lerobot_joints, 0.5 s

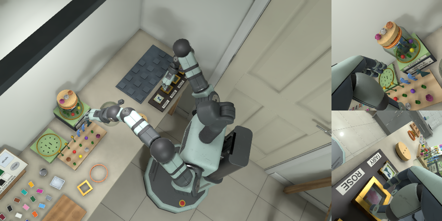R joints 130 25 -57 119 -66 -28 -109, 294 -370 51, -1 0 -100, 30 95 0, 23, tips 13 15 105, 13 64 105, 5 37 62, -8 34 56. L joints 152 -5 32 93 29 -23 7, 561 37 266, 0 0 -100, -100 0 0, 81, tips 13 10 103, 18 -89 104, 3 -89 105, -11 -90 102. Torso joints 702. Base. Camera 278 449 1526, -1 -41 -91, -95 -28 14
{"right_j1.pos": 130.1, "right_j2.pos": 25.3, "right_j3.pos": -57.1, "right_j4.pos": 118.7, "right_j5.pos": -65.7, "right_j6.pos": -28.1, "right_j7.pos": -108.7, "right_grip.pos": 28, "right_thumb_x.pos": 12.6, "right_thumb_y.pos": 15.0, "right_thumb_z.pos": 104.6, "right_index_x.pos": 12.8, "right_index_y.pos": 64.2, "right_index_z.pos": 105.1, "right_middle_x.pos": 5.1, "right_middle_y.pos": 36.8, "right_middle_z.pos": 62.5, "right_ring_x.pos": -8.2, "right_ring_y.pos": 33.6, "right_ring_z.pos": 55.7, "left_j1.pos": 152.2, "left_j2.pos": -4.8, "left_j3.pos": 31.9, "left_j4.pos": 92.9, "left_j5.pos": 29.0, "left_j6.pos": -22.6, "left_j7.pos": 6.8, "left_grip.pos": 100, "left_thumb_x.pos": 12.6, "left_thumb_y.pos": 10.3, "left_thumb_z.pos": 103.3, "left_index_x.pos": 17.8, "left_index_y.pos": -89.0, "left_index_z.pos": 104.3, "left_middle_x.pos": 3.4, "left_middle_y.pos": -89.5, "left_middle_z.pos": 105.3, "left_ring_x.pos": -10.6, "left_ring_y.pos": -90.1, "left_ring_z.pos": 102.1, "t1.pos": 701.9, "forward.pos": 0.0, "left.pos": 0.0, "turn_left.pos": 0.0}

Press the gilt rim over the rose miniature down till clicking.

{"right_j1.pos": 128.9, "right_j2.pos": 25.7, "right_j3.pos": -56.1, "right_j4.pos": 118.8, "right_j5.pos": -65.2, "right_j6.pos": -26.4, "right_j7.pos": -109.7, "right_grip.pos": 30, "right_thumb_x.pos": 12.8, "right_thumb_y.pos": 13.8, "right_thumb_z.pos": 104.7, "right_index_x.pos": 12.5, "right_index_y.pos": 65.3, "right_index_z.pos": 105.0, "right_middle_x.pos": 4.5, "right_middle_y.pos": 36.8, "right_middle_z.pos": 62.7, "right_ring_x.pos": -8.2, "right_ring_y.pos": 33.6, "right_ring_z.pos": 55.9, "left_j1.pos": 152.2, "left_j2.pos": -4.8, "left_j3.pos": 31.9, "left_j4.pos": 92.9, "left_j5.pos": 29.0, "left_j6.pos": -22.6, "left_j7.pos": 6.8, "left_grip.pos": 100, "left_thumb_x.pos": 12.6, "left_thumb_y.pos": 10.3, "left_thumb_z.pos": 103.3, "left_index_x.pos": 17.8, "left_index_y.pos": -89.0, "left_index_z.pos": 104.3, "left_middle_x.pos": 3.4, "left_middle_y.pos": -89.5, "left_middle_z.pos": 105.3, "left_ring_x.pos": -10.6, "left_ring_y.pos": -90.1, "left_ring_z.pos": 102.1, "t1.pos": 701.8, "forward.pos": 0.0, "left.pos": 0.0, "turn_left.pos": 0.0}
